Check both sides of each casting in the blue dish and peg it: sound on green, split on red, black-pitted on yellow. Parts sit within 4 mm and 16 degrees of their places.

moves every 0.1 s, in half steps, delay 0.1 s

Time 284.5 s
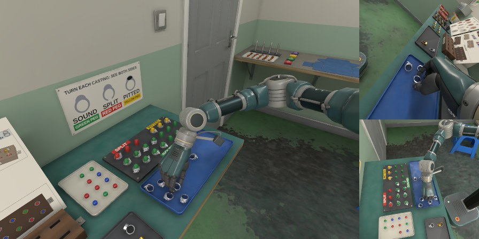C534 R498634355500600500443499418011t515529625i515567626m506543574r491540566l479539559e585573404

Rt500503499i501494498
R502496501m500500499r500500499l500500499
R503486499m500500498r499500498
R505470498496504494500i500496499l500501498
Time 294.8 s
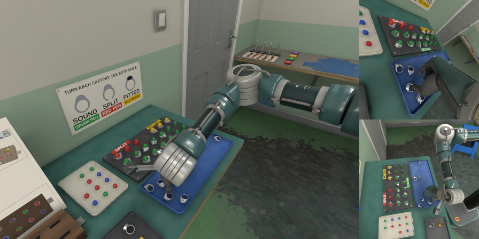C534 R492629351500600500493500600018t515524625i515570626m507543574r490540566l479539560e548559384

R503522499
R503514499
R506506500
R511502500
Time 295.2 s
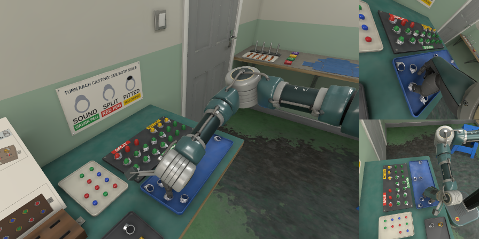C534 R492633351500600500493500600018t515524625i515570626m507543574r490540566l479539560e548561384

R514500501
R512498503
R506490500
R501480498
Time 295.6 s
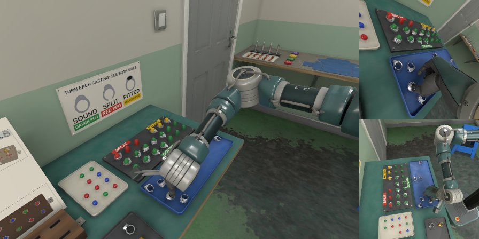C534 R495633352500600500493500600018t515524625i515570626m507543574r490540566l479539560e549561385

R500474496
R498472493
R499476474
R502484456e476484478
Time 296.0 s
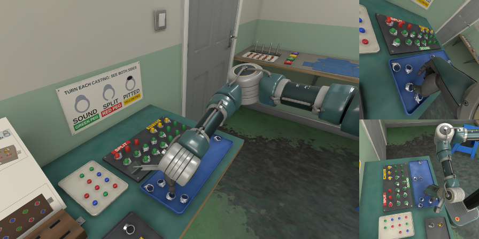C534 R494628351500600500493500600018t515524625i515570626m507543574r490540566l479539560e549559385

R501492464e479480481
R501496486
hold
hold
